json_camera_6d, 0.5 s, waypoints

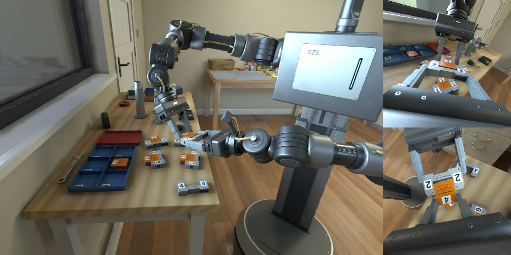R -26 21 732, 41 91 2, -66 31 -68, 45. L 25 36 690, -74 -6 67, 66 -31 69, 89. Camera 445, 3 -90 -43
{"right": {"position": [-0.026, 0.021, 0.732], "rotation": [0.629, -0.272, -0.729, -0.659, 0.311, -0.685], "gripper": 0.045}, "left": {"position": [0.025, 0.036, 0.690], "rotation": [-0.166, -0.949, -0.269, 0.657, -0.310, 0.687], "gripper": 0.089}}

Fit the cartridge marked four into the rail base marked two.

{"right": {"position": [-0.030, 0.020, 0.736], "rotation": [0.626, -0.291, -0.724, -0.653, 0.311, -0.690], "gripper": 0.035}, "left": {"position": [0.022, 0.035, 0.693], "rotation": [-0.165, -0.949, -0.270, 0.656, -0.310, 0.688], "gripper": 0.079}}
